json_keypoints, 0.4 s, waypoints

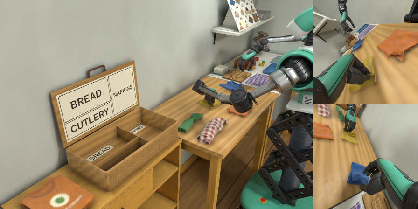R 459 -289 944, 2 1 -100, 70 71 2, 31, tips 15 24 124, 21 69 126, 4 70 125, -12 70 121, -27 72 109. L 510 112 830, -2 -24 -97, 9 97 -25, 0, tips 12 -38 125, 20 -49 125, 4 -46 125, -13 -47 122, -28 -49 109. Base. Camera -218 1688 1712, 53 -71 -46, -80 -59 0
{"right": {"points": [457.4, -289.6, 1064.2, 441.7, -307.1, 943.8, 477.2, -270.9, 944.6], "thumb": [14.8, 23.8, 124.2], "index": [20.8, 69.4, 125.8], "middle": [3.7, 69.5, 125.5], "ring": [-12.3, 69.9, 121.5], "little": [-27.2, 71.6, 109.2]}, "left": {"points": [512.3, 141.7, 946.5, 510.5, 122.1, 827.7, 508.7, 102.8, 832.6], "thumb": [12.5, -37.9, 125.3], "index": [19.7, -49.3, 125.1], "middle": [4.2, -45.6, 124.6], "ring": [-12.8, -47.1, 122.0], "little": [-28.0, -49.1, 109.4]}, "base": [0.0, 0.0, 0.000]}

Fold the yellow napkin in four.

{"right": {"points": [457.5, -289.7, 1064.2, 441.8, -307.1, 943.8, 477.1, -271.0, 944.6], "thumb": [14.7, 23.6, 124.2], "index": [20.8, 69.6, 125.8], "middle": [3.7, 69.7, 125.5], "little": [-27.1, 71.6, 109.2]}, "left": {"points": [512.0, 142.3, 946.6, 510.2, 122.6, 827.8, 508.4, 103.3, 832.7], "thumb": [16.6, -59.2, 117.7], "index": [19.5, -37.9, 120.5], "middle": [4.9, -42.3, 122.7], "ring": [-12.8, -47.5, 122.0], "little": [-27.9, -49.0, 109.4]}, "base": [0.0, 0.1, 0.000]}
